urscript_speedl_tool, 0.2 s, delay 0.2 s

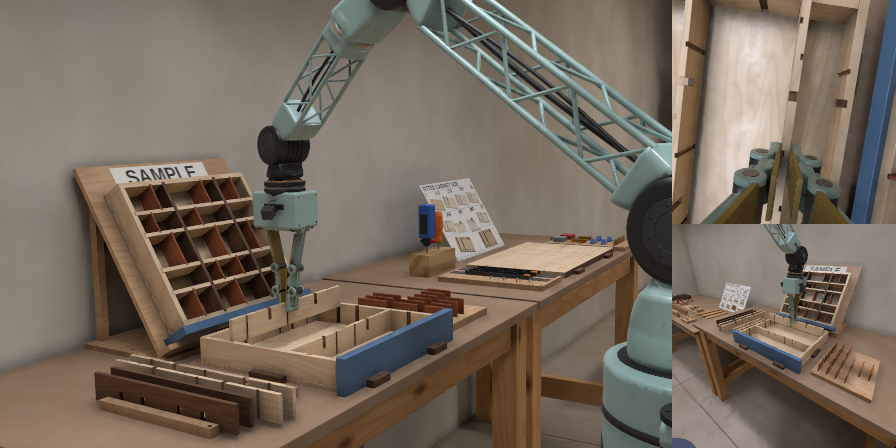R -113 372 1698, 0 100 0, -83 0 56, 8. Camera 477, 0 12 99, 100 2 0

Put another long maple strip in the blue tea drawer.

speedl(in_tool([0.000, -0.001, 0.084, 0.00, 0.00, 0.00]), a=5)
rq_move(253)
